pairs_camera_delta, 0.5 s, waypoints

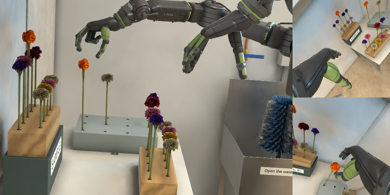R -192 -156 1634, -36 93 2, -93 -36 8, 53, tips 15 13 125, 24 81 125, 7 81 125, -10 40 66, -22 39 60. L 151 -59 1059, -8 96 26, 95 15 -28, 96, tips 15 12 123, 21 -106 124, 4 -106 125, -13 -107 122, -28 -104 102. Base. Camera 631, 8 -96 -26

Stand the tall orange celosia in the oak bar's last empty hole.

R: position x=-6 y=+24 z=+2 rotation rx=+0.0 ry=-0.2 rz=-0.1 grip=+1 thumb thumb_x=+0 thumb_y=+1 thumb_z=+0 index index_x=+0 index_y=+0 index_z=+0 middle middle_x=+0 middle_y=-1 middle_z=+0 ring ring_x=+0 ring_y=+0 ring_z=+0 little little_x=+0 little_y=+0 little_z=+0 | L: position x=+0 y=+0 z=+0 | base forward=+0 left=+0 turn_left=+0.0
